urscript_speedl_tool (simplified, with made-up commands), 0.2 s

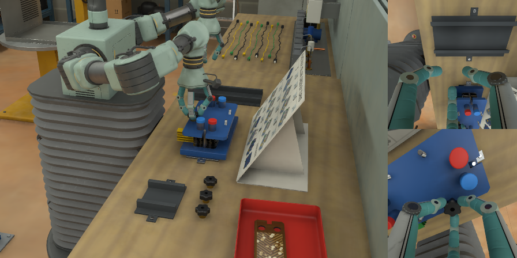R 5 587 1250, 2 100 -5, -94 0 -34, 27, tips 0 -21 145, 19 8 146, -17 15 144. L 53 518 1590, 0 100 0, 96 0 29, 43, tips 0 29 147, 26 -15 146, -25 -15 146. Base. Camera 692, 1 46 89, 100 -1 0

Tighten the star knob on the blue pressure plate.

right: speedl(in_tool([0.000, 0.000, 0.000, 0.00, -0.01, 2.09]), a=5)
right: rq_move(232)
right: set_thumb([0.000, 0.000, 0.000])
right: set_index([-0.003, 0.006, -0.002])
right: set_middle([0.000, 0.000, 0.000])
left: speedl(in_tool([-0.001, -0.001, 0.000, 0.00, 0.00, 0.00]), a=5)
left: rq_move(177)
left: set_thumb([0.000, 0.000, 0.000])
left: set_index([0.000, 0.000, 0.000])
left: set_middle([0.000, 0.000, 0.000])
set_base([0.000, 0.000, 0.00])
